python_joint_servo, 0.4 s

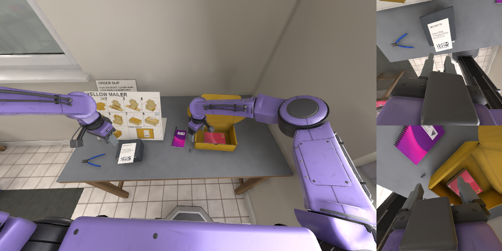R joints 103 11 58 80 -49 -76 28, 532 -28 106, 0 0 -100, 80 -61 0, 87. L joints 170 25 -10 125 -19 -51 6, 397 350 221, 0 0 -100, -29 -96 0, 29. Torso joints 765. Base. Camera 126 3 694, 62 2 -79, 4 -100 0
right.servo_j([1.801, 0.199, 1.006, 1.389, -0.849, -1.322, 0.494])
right.gripper.move(0.087)
left.servo_j([2.963, 0.433, -0.179, 2.181, -0.333, -0.897, 0.097])
left.gripper.move(0.029)
torso.move(0.765)
base.move(0.000, 0.000, 0.000)

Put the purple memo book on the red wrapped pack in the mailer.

right.servo_j([1.785, 0.045, 0.980, 1.241, -0.773, -1.314, 0.831])
left.servo_j([2.962, 0.434, -0.179, 2.181, -0.334, -0.895, 0.096])
